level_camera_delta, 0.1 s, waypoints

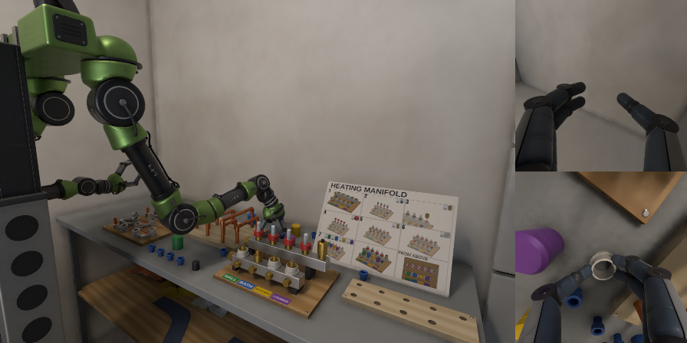R 61 458 1054, -5 100 0, -100 -5 -4, 24, tips 0 -19 143, 12 22 146, -12 22 146. L -562 197 1236, 50 -47 73, 26 88 38, 44, tips 0 31 145, 12 -30 147, -12 -30 147. Base. Camera 481, 0 17 99, 100 0 0

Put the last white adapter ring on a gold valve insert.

R490430480500500500485t500522491i500479493m500481493 L499500500500500500501t500500500i500500500m500500500 B500500500
